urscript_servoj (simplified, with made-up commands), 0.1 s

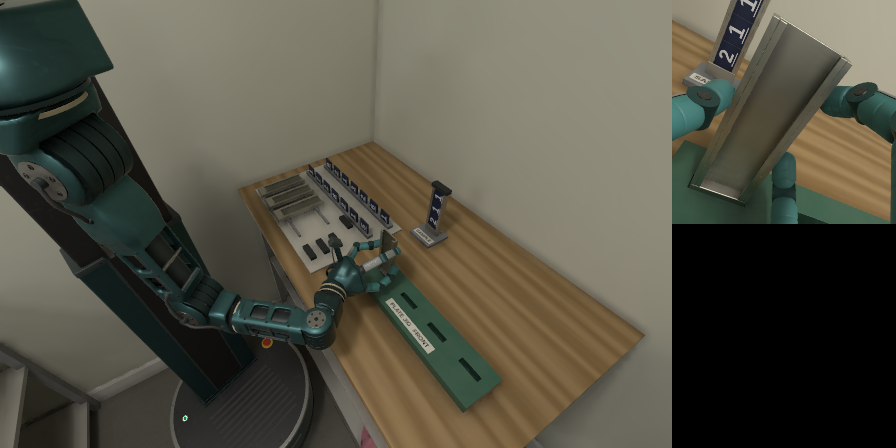R joints -29 4 90 90 -85 4, 354 399 969, 27 96 -1, 96 -27 -1, 60, tips 0 -44 152, 30 17 151, -31 18 152. Torso joints 692. Base. Camera 616 -28 1551, -52 51 -69, 73 68 -5
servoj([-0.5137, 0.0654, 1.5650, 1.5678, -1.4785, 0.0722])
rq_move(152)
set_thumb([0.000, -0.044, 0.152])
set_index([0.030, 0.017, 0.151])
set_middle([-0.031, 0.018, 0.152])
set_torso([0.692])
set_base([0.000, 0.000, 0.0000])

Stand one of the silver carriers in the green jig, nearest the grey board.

servoj([-0.5137, 0.0639, 1.5658, 1.5676, -1.4786, 0.0716])
rq_move(147)
set_thumb([0.000, -0.046, 0.152])
set_index([0.032, 0.018, 0.151])
set_base([0.000, 0.000, -0.0001])
